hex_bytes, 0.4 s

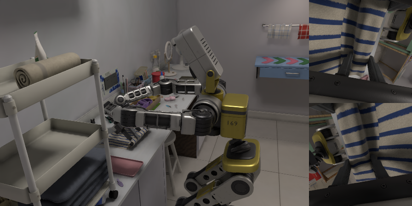R -98 692 1336, 62 73 -29, -66 68 31, 46. L -145 690 1236, 61 73 -29, 66 -68 -32, 35. Base. Camera 1492, -2 37 93, 100 6 0

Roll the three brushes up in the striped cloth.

8087FA7E97E97EC80D6F4800800800800800800C4E800800800
